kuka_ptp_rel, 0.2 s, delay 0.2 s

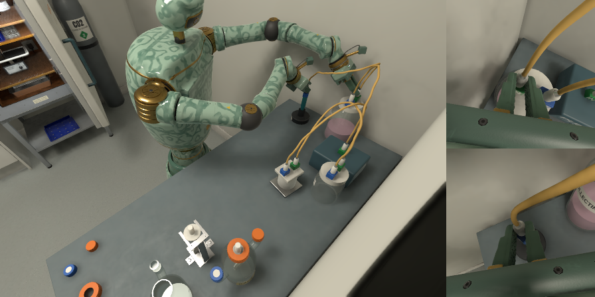R joints 88 -9 -79 74 67 -74 60, 560 214 180, 51 50 -70, 71 -71 1, 14. L joints 104 29 -92 69 88 -57 47, 748 156 231, 68 -22 -69, -30 -96 1, 14. Torso joints 271. Base. Camera 501 -733 772, -25 63 -74, 95 30 -6

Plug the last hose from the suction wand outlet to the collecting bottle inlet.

R: PTP_REL {A1 0.00, A2 0.07, A3 -0.08, A4 0.22, A5 -0.38, A6 -0.08, A7 0.33}
R: GRIP(32.1)
L: PTP_REL {A1 -0.10, A2 -0.06, A3 0.01, A4 -0.16, A5 0.01, A6 0.08, A7 -0.13}
L: GRIP(0.3)
